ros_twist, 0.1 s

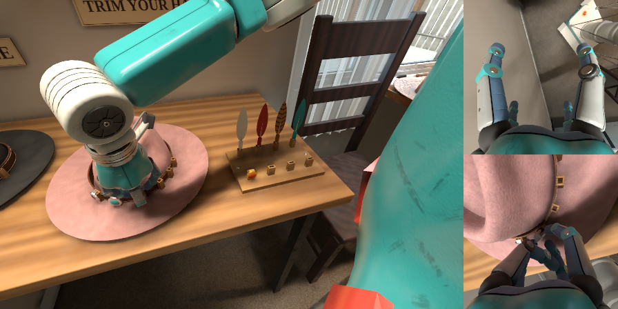R 437 -139 48, 26 -10 -96, -91 29 -28, 0, tips 0 23 85, 18 0 124, 0 18 123, -17 0 123. L 362 415 415, 0 0 -100, 0 -100 0, 126, tips 0 73 123, 73 0 123, 0 -73 123, -73 0 123. Base. Head -50 40. Camera 131 -64 352, 49 -58 -65, -76 -65 0

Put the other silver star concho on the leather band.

right_twist: {linear: {x: 0.002, y: 0.005, z: -0.023}, angular: {x: 0.00, y: 0.00, z: 0.00}}
right_gripper: {position: 0.000}
right_thumb: {thumb_x: 0.000, thumb_y: 0.000, thumb_z: 0.000}
right_index: {index_x: 0.000, index_y: 0.000, index_z: 0.000}
right_middle: {middle_x: 0.000, middle_y: 0.000, middle_z: 0.000}
right_ring: {ring_x: 0.000, ring_y: 0.000, ring_z: 0.000}
left_twist: {linear: {x: 0.000, y: 0.000, z: 0.000}, angular: {x: 0.00, y: 0.00, z: 0.00}}
left_gripper: {position: 0.126}
left_thumb: {thumb_x: 0.000, thumb_y: 0.000, thumb_z: 0.000}
left_index: {index_x: 0.000, index_y: 0.000, index_z: 0.000}
left_middle: {middle_x: 0.000, middle_y: 0.000, middle_z: 0.000}
left_ring: {ring_x: 0.000, ring_y: 0.000, ring_z: 0.000}
cmd_vel: {linear: {x: 0.000, y: 0.000}, angular: {z: 0.00}}
head: {pan: 0.00, tilt: 0.00}
